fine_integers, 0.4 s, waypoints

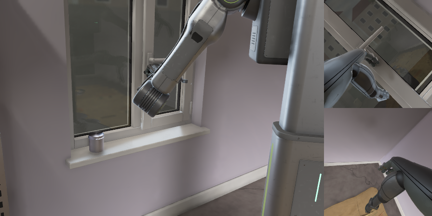R 688 -492 515, -1 0 -100, 100 0 -1, 114, tips 18 -13 147, 25 124 148, 5 125 149, -15 125 145, -33 123 122. L 580 610 325, 49 52 -70, -66 -30 -68, 96, tips 18 1 148, 28 -113 149, 7 -112 149, -12 -48 79, -26 -47 71. Camera -957 330 635, 95 14 -28, 15 -99 4
68762,-49153,51511,-22178,-22222,93,11420,1774,-1265,14698,2510,12408,14842,469,12465,14913,-1493,12509,14473,-3344,12295,12239,57969,60983,32513,-20537,11690,-2376,9622,1808,149,14770,2831,-11263,14934,677,-11242,14906,-1161,-4801,7865,-2567,-4682,7059

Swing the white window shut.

68749,-49143,51515,-22171,-22220,77,11420,1774,-1265,14698,2510,12408,14843,469,12465,14913,-1493,12509,14473,-3344,12295,12239,59615,62250,32913,-20776,10884,-2933,9527,1812,69,14770,2799,-11281,14928,778,-11242,14906,-1162,-4803,7879,-2546,-4683,7063
